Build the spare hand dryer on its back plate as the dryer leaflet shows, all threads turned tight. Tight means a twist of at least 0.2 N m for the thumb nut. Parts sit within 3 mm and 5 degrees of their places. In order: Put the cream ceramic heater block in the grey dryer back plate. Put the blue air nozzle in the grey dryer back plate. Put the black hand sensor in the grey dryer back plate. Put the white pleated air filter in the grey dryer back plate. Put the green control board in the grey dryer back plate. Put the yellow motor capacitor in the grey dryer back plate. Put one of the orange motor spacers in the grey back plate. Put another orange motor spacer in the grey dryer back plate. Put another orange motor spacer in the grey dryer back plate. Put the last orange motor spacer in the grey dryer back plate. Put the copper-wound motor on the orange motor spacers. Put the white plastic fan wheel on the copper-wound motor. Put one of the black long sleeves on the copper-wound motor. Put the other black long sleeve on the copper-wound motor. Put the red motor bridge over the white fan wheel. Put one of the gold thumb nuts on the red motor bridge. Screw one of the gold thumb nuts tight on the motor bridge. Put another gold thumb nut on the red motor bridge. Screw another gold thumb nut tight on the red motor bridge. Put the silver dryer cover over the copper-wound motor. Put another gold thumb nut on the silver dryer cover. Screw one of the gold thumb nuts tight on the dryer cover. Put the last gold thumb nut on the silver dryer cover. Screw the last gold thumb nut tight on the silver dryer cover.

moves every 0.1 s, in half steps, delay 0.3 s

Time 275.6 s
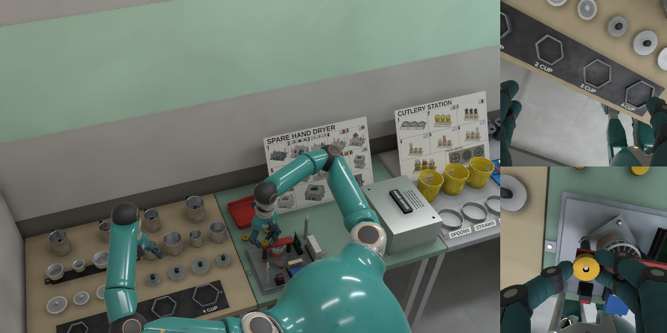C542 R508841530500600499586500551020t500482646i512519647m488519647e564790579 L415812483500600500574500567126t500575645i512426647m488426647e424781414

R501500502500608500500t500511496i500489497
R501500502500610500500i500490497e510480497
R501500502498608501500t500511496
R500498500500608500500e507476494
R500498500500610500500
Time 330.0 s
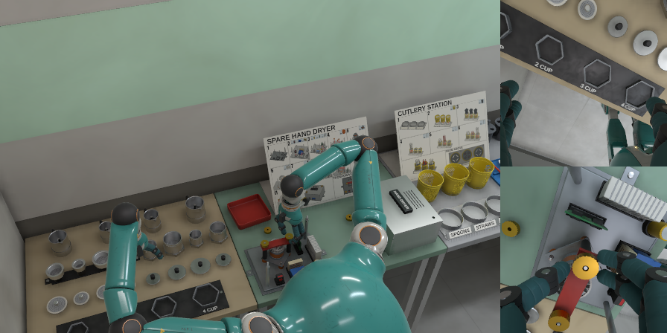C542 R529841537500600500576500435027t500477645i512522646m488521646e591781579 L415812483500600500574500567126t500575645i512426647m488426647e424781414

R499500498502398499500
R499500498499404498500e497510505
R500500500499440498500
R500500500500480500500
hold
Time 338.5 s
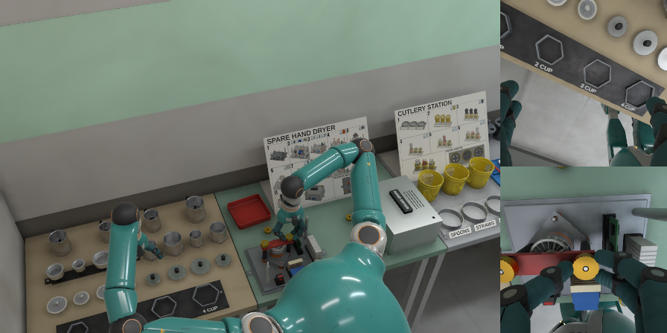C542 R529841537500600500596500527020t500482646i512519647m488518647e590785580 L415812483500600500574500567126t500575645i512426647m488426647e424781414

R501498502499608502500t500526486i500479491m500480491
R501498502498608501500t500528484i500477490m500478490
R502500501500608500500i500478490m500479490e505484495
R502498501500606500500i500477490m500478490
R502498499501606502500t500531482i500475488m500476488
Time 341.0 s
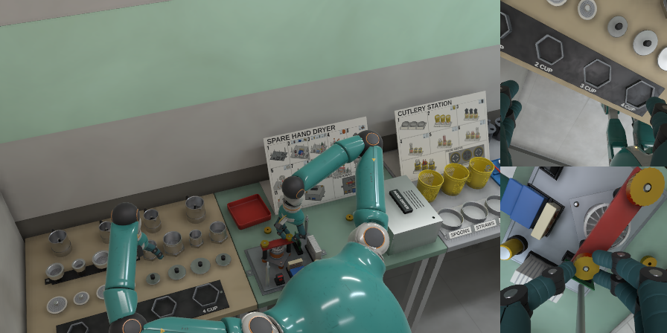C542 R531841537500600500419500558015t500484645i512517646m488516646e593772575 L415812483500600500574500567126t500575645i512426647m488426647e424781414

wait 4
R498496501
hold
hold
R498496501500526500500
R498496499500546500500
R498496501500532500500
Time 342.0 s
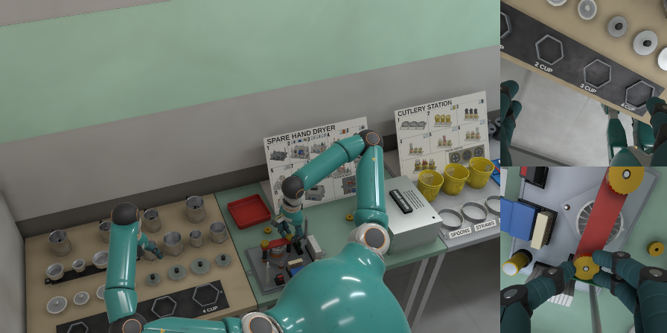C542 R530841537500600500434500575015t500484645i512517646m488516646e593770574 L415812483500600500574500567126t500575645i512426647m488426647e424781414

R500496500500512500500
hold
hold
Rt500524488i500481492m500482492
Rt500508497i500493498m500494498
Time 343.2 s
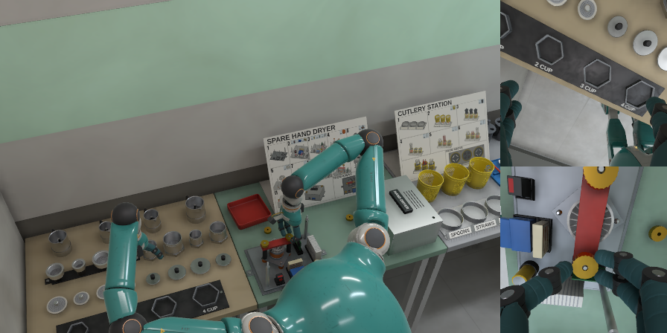C542 R530841537501600500452500587022t500480645i512520647m488519646e593770574 L415812483500600500574500567126t500575645i512426647m488426647e424781414

Rt500497500
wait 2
R500498500
R500482500
R500464500
R500456500
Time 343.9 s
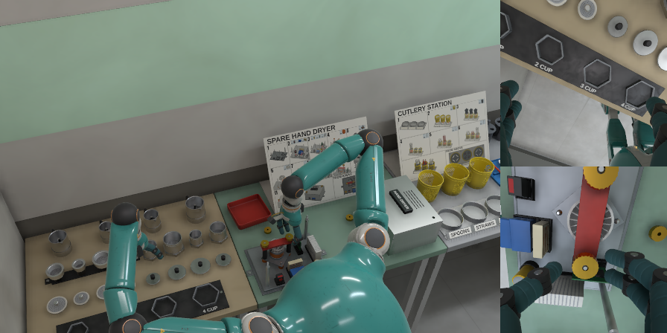C542 R530841537501600500452500588043t500469645i512530647m488529646e593770574 L415812483500600500574500567126t500575645i512426647m488426647e424781414

R500458500
R500474500
hold
hold
hold
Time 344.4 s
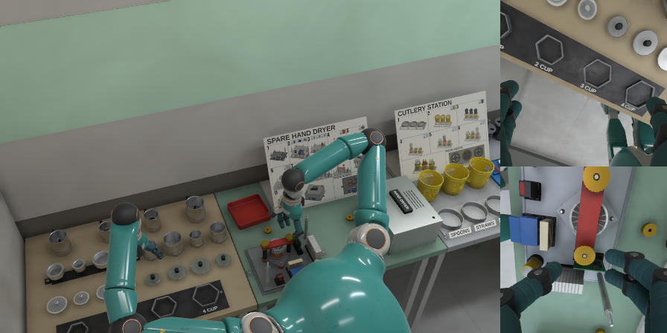C542 R530832537501600500452500588044t500469645i512530647m488530646e595768573 L415812483500600500574500567126t500575645i512426647m488426647e424781414

hold
hold
R500502500
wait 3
B498500496
B492501484
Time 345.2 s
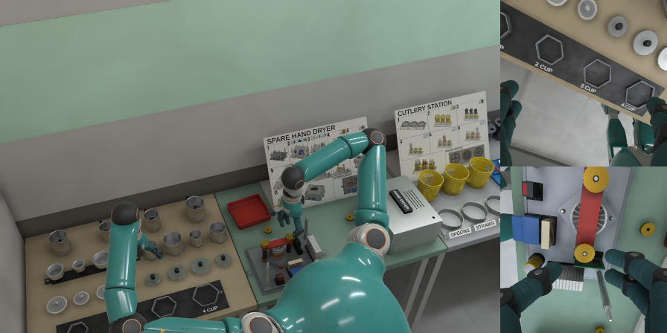C542 R530831537501600500452500588044t500469645i512530647m488530646e595767572 L415812483500600500574500567126t500575645i512426647m488426647e424781414

B484503467
B477505451
B473506441
B470507436
B470506437
B473506443
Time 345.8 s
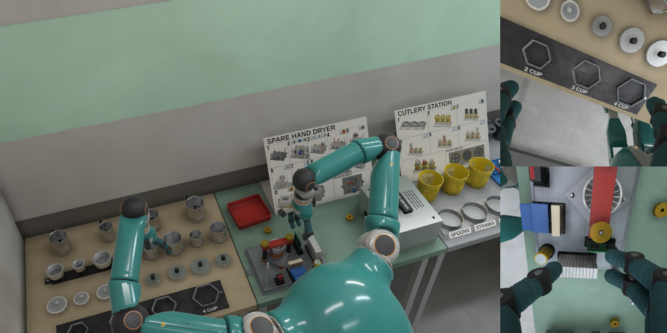C542 R538831535501600500458500591044t500469645i512530647m488530646e609767563 L420812489500600500579500561126t500575645i512426647m488426647e424781421

B479505454
B486503468
B494501485
hold
hold
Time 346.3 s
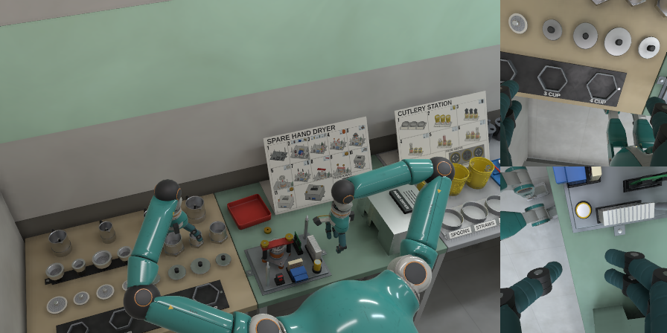C542 R566831522500600500480500598044t500469645i512530647m488530646e640767535 L440812504500600500591500542126t500575645i512426647m488426647e428781438

hold
R499500498
hold
hold
hold
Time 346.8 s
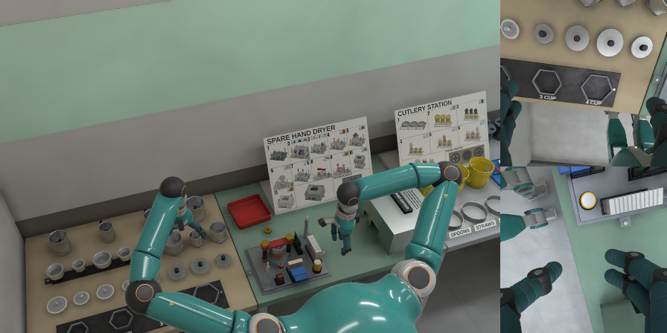C542 R570831520501600500484500599044t500469645i512530647m488530646e643767531 L444812508500600500593500538126t500575645i512426647m488426647e429781440

R516484514500514500500
R537468531500530500500
R559472549500542500500
R572482561500548500500
R578490568500550500500
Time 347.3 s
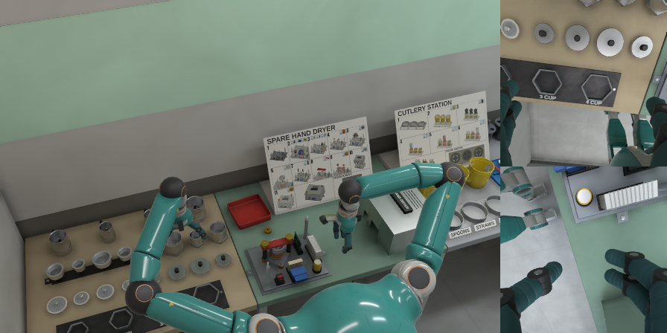C542 R573829522501600500491500600044t500469645i512530647m488530646e645767531 L444812507500600500593500538126t500575645i512426647m488426647e429781440

R579496570500550500500
R579498570502550499500
R578498568502552499500
R578500568500552500500
R578500568499550498500
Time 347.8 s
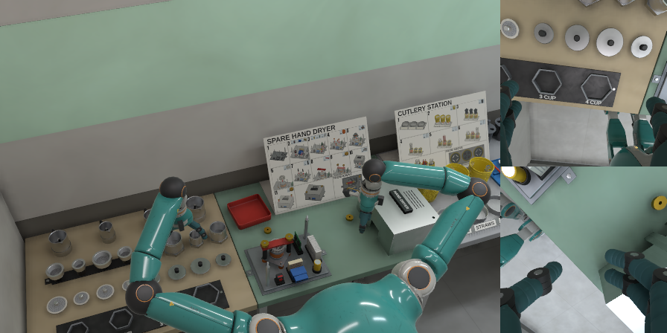C542 R593825539500600499536501593044t500469645i512530647m488530646e663775522 L444812507500600500593500538126t500575645i512426647m488426647e429781440

R580502568501550498500
R579502570502550499500
R579504570502550499500
R576508567502550499500
R562516554502542499500
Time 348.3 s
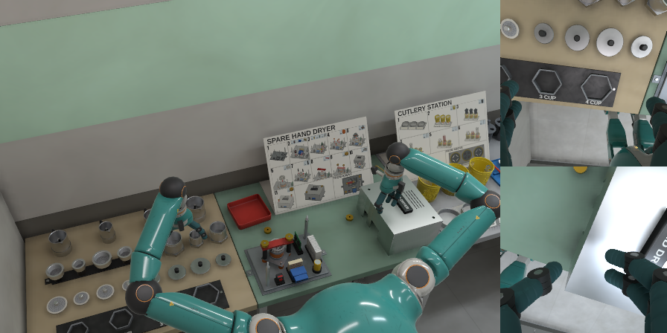C542 R615826558500600499576501565044t500469645i512530647m488530646e673782515 L444812507500600500593500538126t500575645i512426647m488426647e429781440

R544520540502532499500
R522514521502518499500
R506504507
hold
hold
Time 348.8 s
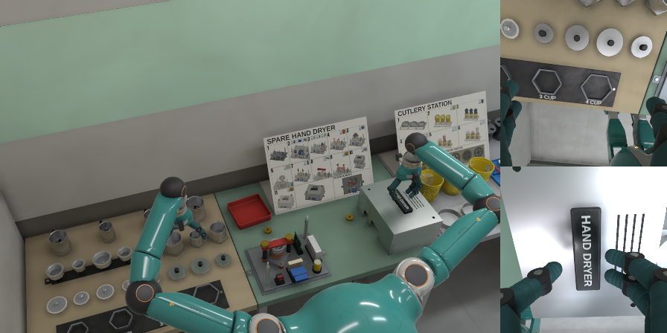C542 R632829572500600500595500531044t500469645i512530647m488530646e675784513 L444812507500600500593500538126t500575645i512426647m488426647e429781440

hold
hold
hold
R498500501
hold
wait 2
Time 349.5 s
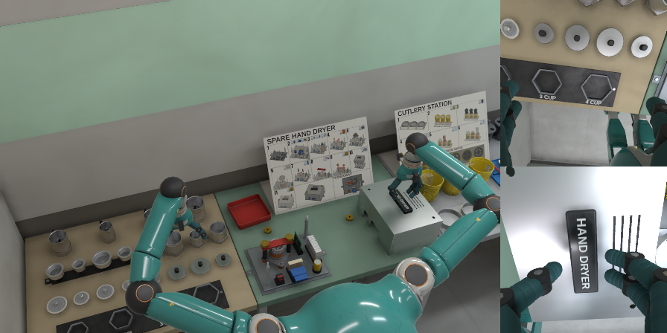C542 R633829573500600500595500530044t500469645i512530647m488530646e675785513 L444812507500600500593500538126t500575645i512426647m488426647e429781440

R501512502t500502500i500498500m500499500
R499524502499500498500t500507499i500494499m500495499
R501526502t500503500i500497500m500498500
R501524502t500508498i500493499m500493499
R500520500t500498500i500502500m500501500
R500514500t500497501m500502501
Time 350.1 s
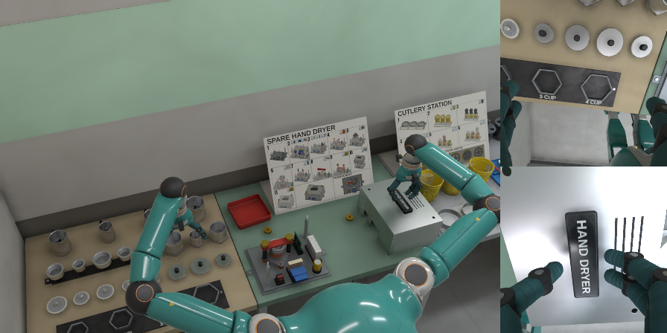C542 R632832573501600500595499530040t500471645i512528647m488528646e675785513 L444812507500600500593500538126t500575645i512426647m488426647e429781440

R500508500t500495502
Rt500498500
Rt500499500
hold
Rt500504500i500496500m500495500
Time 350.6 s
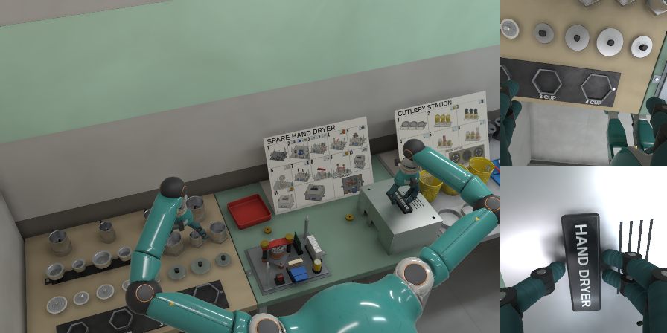C542 R632836573501600500595499531039t500472646i512528646m488527647e675785513 L444812507500600500593500538126t500575645i512426647m488426647e429781440

Rt500505500m500494500
Rt500505500i500496500m500494500
Rt500505500i500496500m500499499
Rt500501500i500496500
Rt500505498i500497499m500494498
Rt500516494i500489496m500485496
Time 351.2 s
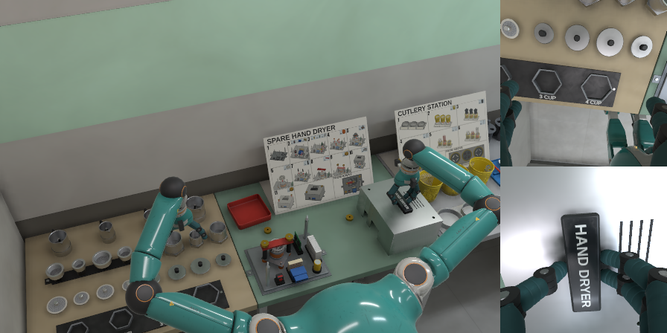C542 R632837573501600500595499530032t500475646i512524646m488524647e675785513 L444812507500600500593500538126t500575645i512426647m488426647e429781440

Rt500526489i500481493m500478493
Rt500529486i500478492m500476491
hold
Rt500528487m500476491
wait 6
R500472500
R500444500
R499418498
R499400498
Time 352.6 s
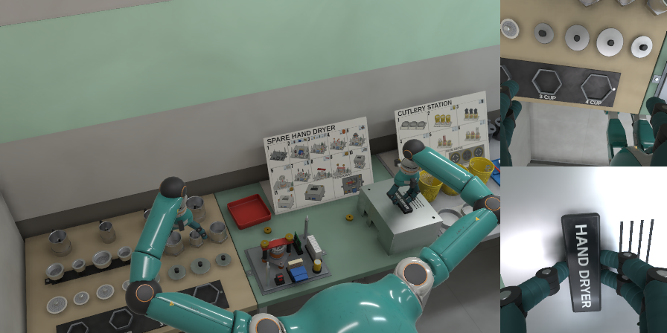C542 R633836573501600500595499531028t500478645i512523646m488523646e675785513 L444812507500600500593500538126t500575645i512426647m488426647e429781440

R498396499
R493402498500496500500
R477416498500486500500
R454430498499476498500e461468525
R431458490499468498500e463468522
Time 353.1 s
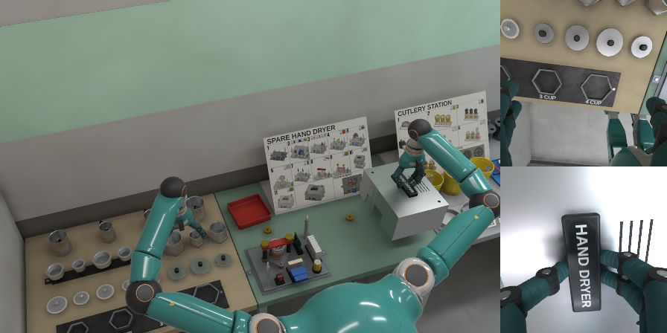C542 R632813573501600500595499531028t500478645i512523646m488523646e672782516 L444812507500600500593500538126t500575645i512426647m488426647e429781440

R416482481500466500500e469476517
R415496467500464500500
R420496455500464500500
R425494445500464500500
R430494440498464501500
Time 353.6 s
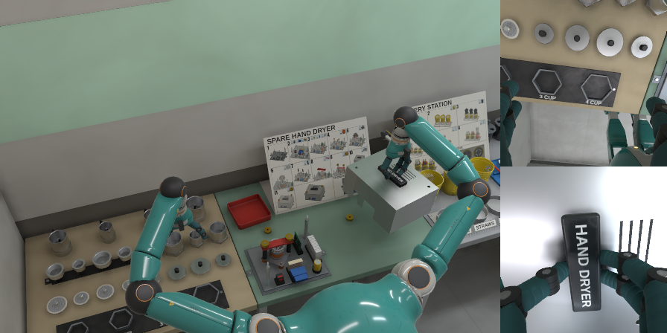C542 R616802571501600500584499554028t500478645i512523646m488523646e663775522 L444812507500600500593500538126t500575645i512426647m488426647e429781440

R430492440498464501500
R427488445500464500500e468476511
R423484452500466500500
R420482457498466501500
R415488463498464501500
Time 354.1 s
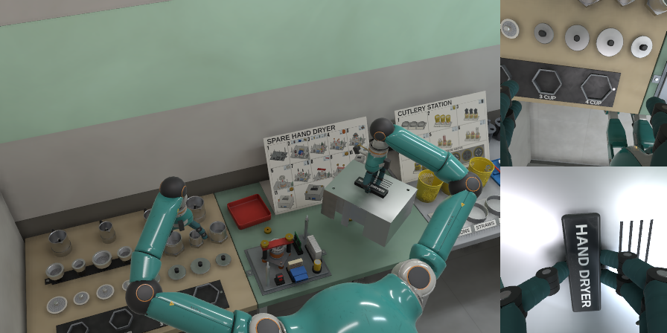C542 R597802557501600500563500578028t500478645i512523646m488523646e657772525 L444812507500600500593500538126t500575645i512426647m488426647e429781440

R412492466501464502500
R413496467501464502500e434478518
R413496469498464501500e429478515
R414494471498464501500e425482514
R411494470500464500500e423488512
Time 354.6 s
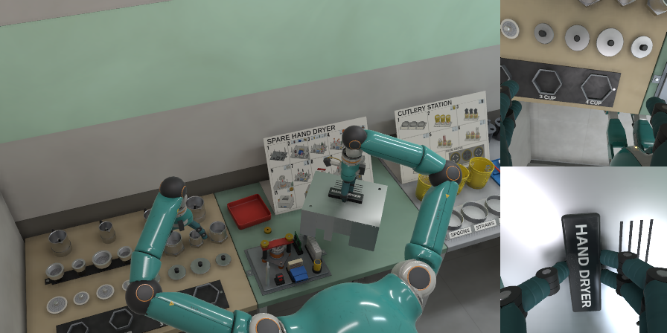C542 R572799545501600500530500595028t500478645i512523646m488523646e642766531 L444812508500600500593500538126t500575645i512426647m488426647e429781440

R411494470501464502500e420490509
R413494469501464502500e419492505
R414494471500466500500e417492499
R416496473500466500500e418494495
R431496475501472502500e434496493
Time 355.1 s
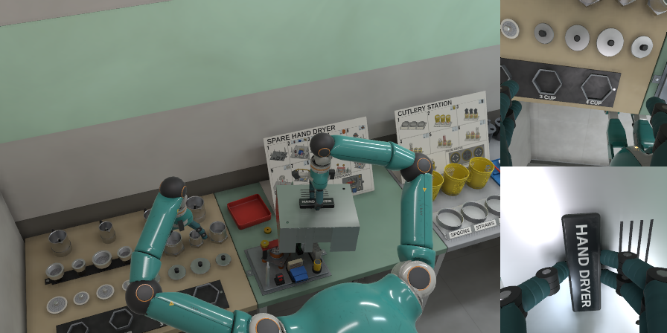C542 R547799537500600500495500600028t500478645i512523646m488523646e621761535 L444812507500600500593500538126t500575645i512426647m488426647e429781440

R449496480501480502500e452498492
R475494490500488500500e474498495
R493494498500496500500e493498498
hold
Ri500478491m500476491
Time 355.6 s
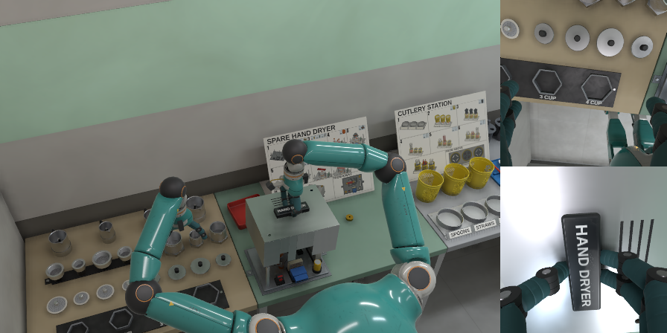C542 R529800531500600500470500595028t500478645i512523646m488523647e601760534 L444812507500600500593500538126t500575645i512426647m488426647e429781440

hold
hold
R499514498502500501500
R498536499505502503500
R498546501504502501500
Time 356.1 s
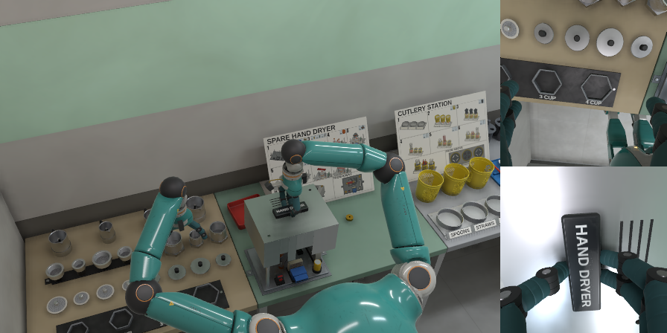C542 R528799531500600500469500595028t500478645i512523646m488523647e600760534 L444812507500600500593500538126t500575645i512426647m488426647e429781440

R500544500
R500546500
R500548500
R499548498e505516509
R499546498e505516509
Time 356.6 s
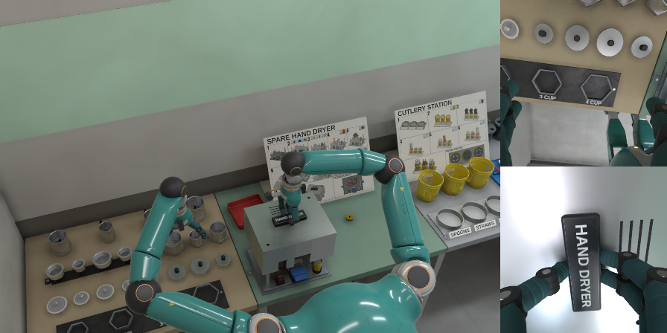C542 R528811531500600502470498595027t500478645i512523646m488523647e601764536 L444812507500600500593500538126t500575645i512426647m488426647e429781440

R500542500e503516510
R500538500e502514508
R500530500e502512506
R500518500e501508504
R501504498e502502501
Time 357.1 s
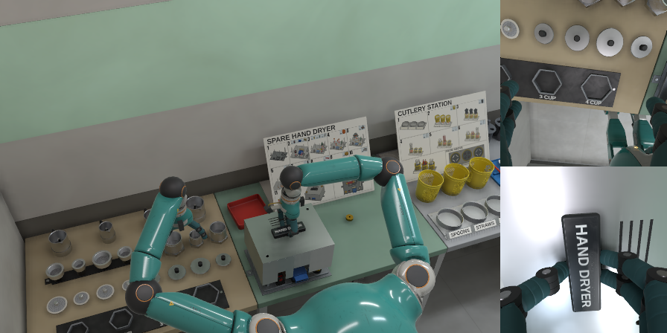C542 R528825531500600502470498595027t500478645i512523646m488523647e602770539 L444812507500600500593500538126t500575645i512426647m488426647e429781440

R501498498e502498499
hold
hold
R500498500
R501502498
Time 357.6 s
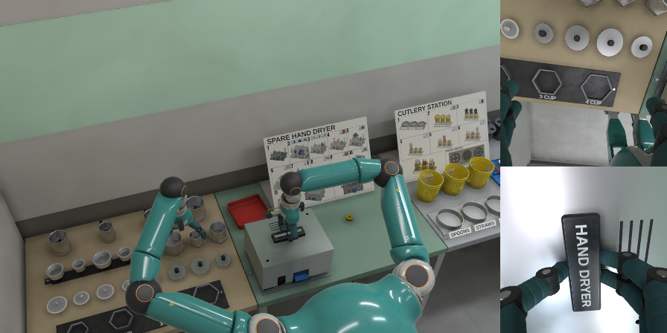C542 R528830531500600502470498595027t500478645i512523646m488523647e602772541 L444812507500600500593500538126t500575645i512426647m488426647e429781440

R501504498
R502506499502500499500
R500506500
R499506498
R499506498
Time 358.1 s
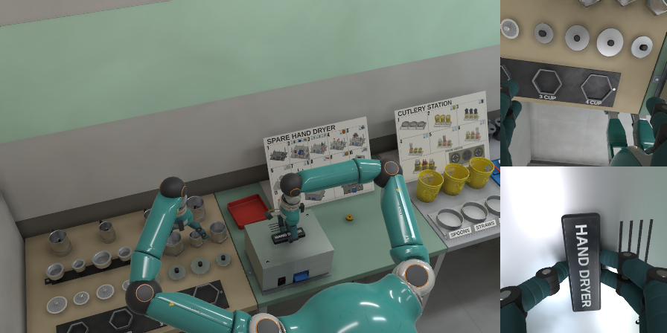C542 R528831531500600502470498595027t500478645i512523646m488523647e602772541 L444812507500600500593500538126t500575645i512426647m488426647e429781440

R501506498
R502506499
R500504500
R500506500
R500506500
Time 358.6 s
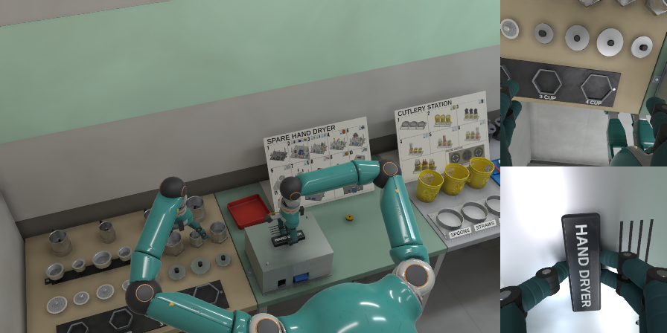C542 R528834530500600503470497595027t500478645i512523646m488523647e602774541 L444812507500600500593500538126t500575645i512426647m488426647e429781440

hold
R500504500
hold
hold
R500496500
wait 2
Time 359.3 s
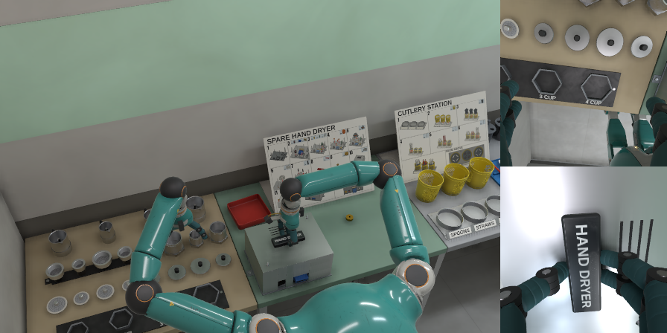C542 R528836531500600503470497595027t500478645i512523646m488523646e602774542 L444812507500600500593500538126t500575645i512426647m488426647e429781440

R500496500
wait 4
R500494500
hold
hold
hold
R499500498t500522491i500481493m500481493
R499504498t500509497i500493498m500492498
R499508498t500499500i500501500m500501500
Rt500498500i500502500m500502500
R500508500t500497500i500503500m500503500
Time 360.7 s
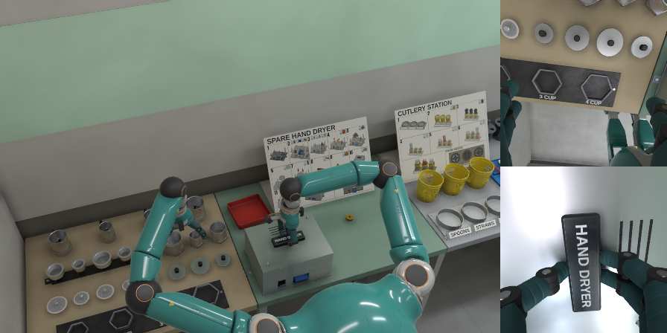C542 R528836531500600503470497595028t500478645i512523646m488523647e602774542 L444812507500600500593500538126t500575645i512426647m488426647e429781440

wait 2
Rt500497501i500499500
R500504500499498498500i500499500
R502480499499490498500t500496501
R507452504500478500500
R531442523500450500500t500499500
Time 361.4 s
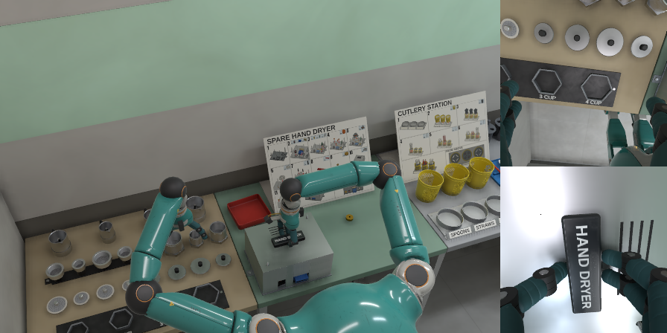C542 R528836531500600503470497595033t500476644i512526646m488526647e602775542 L444812507500600500593500538126t500575645i512426647m488426647e429781440

R558454545499424498500i500501500
R574482561499410498500e579518510
R580512568499408498500t500500501e584532511
R582530567499406498500t500499501e585540508
R580536566499406498500e578542504
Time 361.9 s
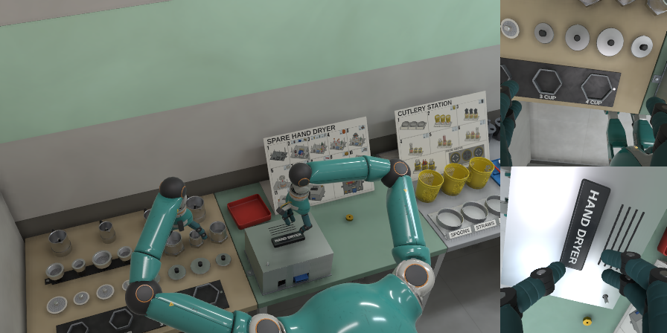C542 R537825537499600502431498572036t500473645i512526646m488527647e609774542 L444812507500600500593500538126t500575645i512426647m488426647e429781440

R578540566499406498500e570536498
R578544566499406498500
R577542564501408498500
R577542562501408498500
R575546563502406499500
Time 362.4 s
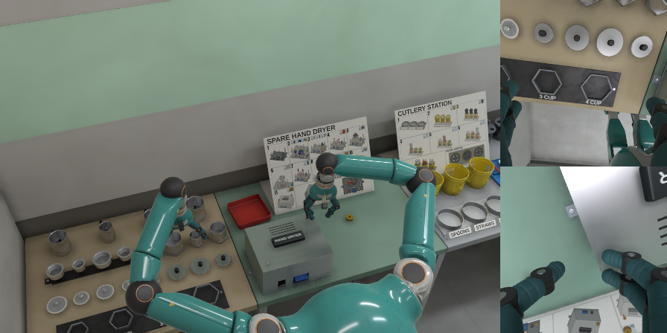C542 R557833554499600500400499501038t500472646i512527646m488527647e631784543 L444812507500600500593500538126t500575645i512426647m488426647e429782440

R575548563502406499500e548524485
R572552561501406498500e540518485
R567558557502408499500e532522489
R551562542502420499500e525524491
R532556527502436499500e515518494
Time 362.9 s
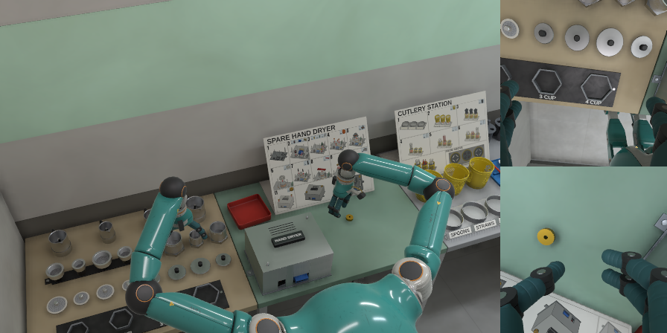C542 R581846573499600500443500418038t500472646i512527646m488527647e646793540 L444812507500600500593500538126t500575645i512426647m488426647e429781440

R516536512502462499500
R505512503502486499500
R500502500
hold
R500500500t500503500i500498501m500497500
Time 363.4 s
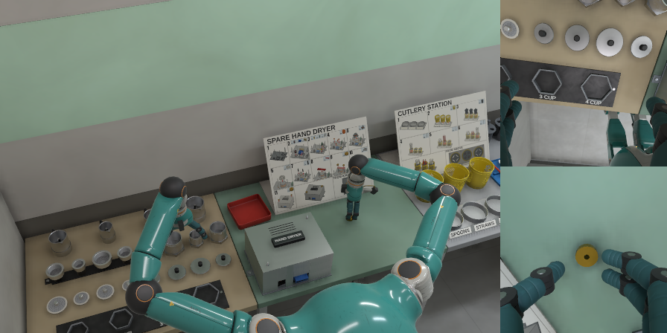C542 R591860581500600500496500400038t500472646i512527646m488527647e652798538 L444812507500600500593500538126t500575645i512426647m488426647e429781440

R501512498498500501500t500505499i500497500m500496499
R503526497t500503500i500498500m500498500
R501528498t500506498i500495499m500495499
R500522500t500500501i500499500m500500501
R500512500t500499500m500501500
hold
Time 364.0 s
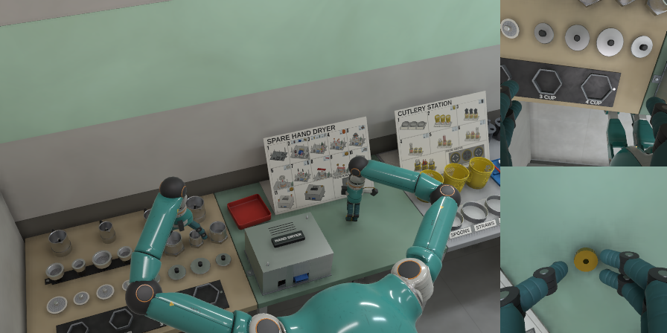C542 R591862581500600500497500400032t500475645i512525646m488524646e652799538 L444812507500600500593500538126t500575645i512426647m488426647e429781440

Rt500499500m500501500
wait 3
Rt500505500i500495500m500495500
hold
Rt500505500m500495500
Rt500505500i500495500m500495500
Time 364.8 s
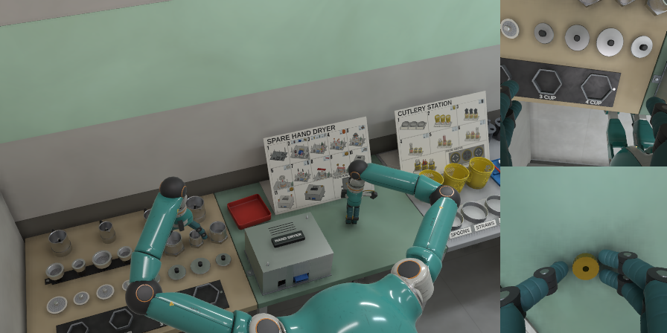C542 R591865581500600500497500400031t500475645i512523646m488524647e652800538 L444812507500600500593500538126t500575645i512426647m488426647e429781440

Rt500505500i500495500m500495500
Rt500501500i500499500m500499500
Rt500505498i500497499m500496499
Rt500510496i500493497m500492497
Rt500513494i500490496m500490496
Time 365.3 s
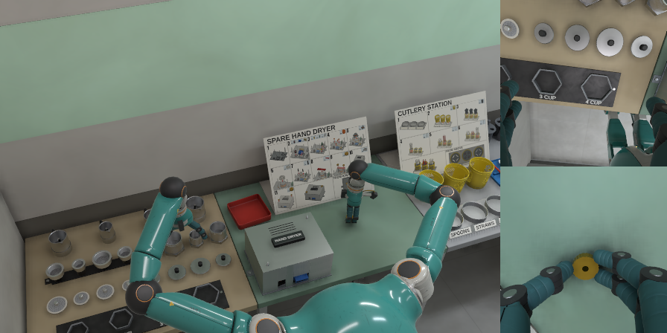C542 R591865580500600500497500400020t500481646i512518647m488518647e652800538 L444812507500600500593500538126t500575645i512426647m488426647e429781440

Rt500512495
Rt500513495m500489496
Ri500490497
hold
hold
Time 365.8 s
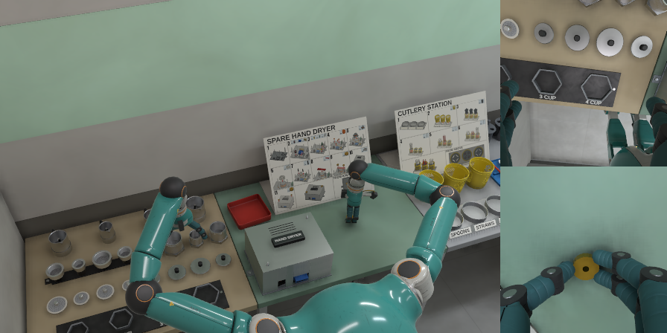C542 R591865581500600500497500400017t500483645i512517646m488517646e652800538 L444812507500600500593500538126t500575645i512426647m488426647e429781440

R490478494500488500500
R480452489500474500500
R461438479500462500500
R446434469500452500500
R436436463500448500500
R434438462500448500500e455476518
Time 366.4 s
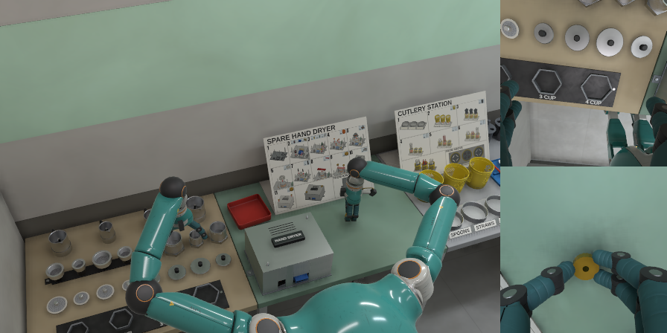C542 R589860579500600500506500400017t500483645i512517646m488517646e652799539 L444812507500600500593500538126t500575645i512426647m488426647e429781440

R431442460499448498500
R431442460500450500500
R429444461500450500500
R429446461500448500500
R429448459500448500500
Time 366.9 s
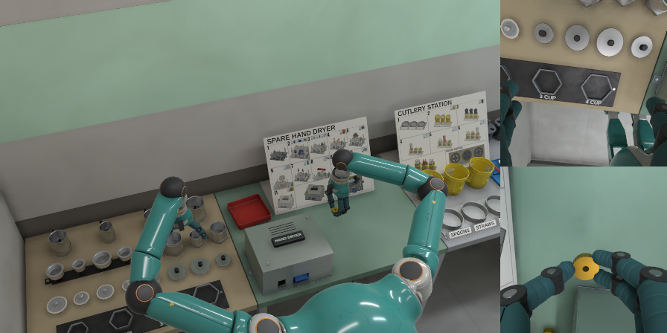C542 R574845571500600499547500412017t500483645i512517646m488517646e641793543 L444812507500600500593500538126t500575645i512426647m488426647e429781440

R431452460500450500500e433474505
R441466466500458500500
R456484475500470500500
R476496486500484500500
R493498496
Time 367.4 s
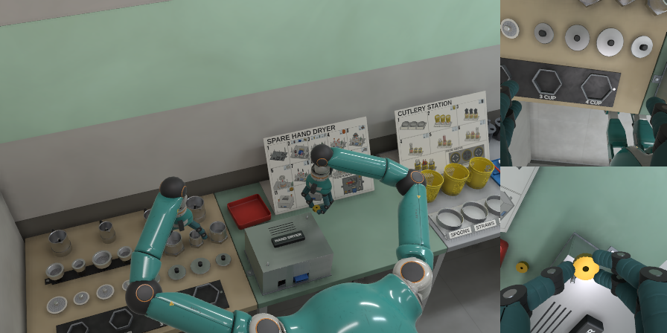C542 R552828559500600500586499449017t500483645i512517646m488517646e623788546 L444812507500600500593500538126t500575645i512426647m488426647e429781440

hold
R500500500
hold
hold
hold
R500502500500498500500
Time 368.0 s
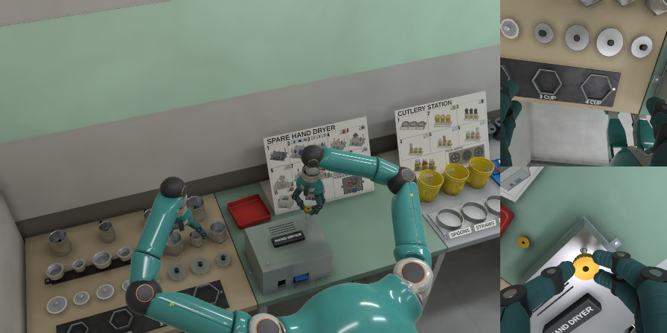C542 R546826555501600500592499462017t500483645i512517646m488517646e617787547 L444812507500600500593500538126t500575645i512426647m488426647e429781440

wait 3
R500502500
R501506502
R501510502
R501512502
R501512502499500498500
